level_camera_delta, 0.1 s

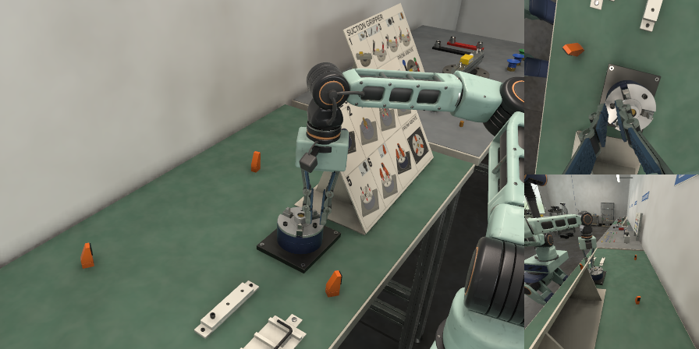R 113 622 823, -1 100 0, -99 -1 15, 16. Base. Camera 1573, 0 54 84, 100 0 0

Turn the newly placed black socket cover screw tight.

R500500500500442500500 B500500500
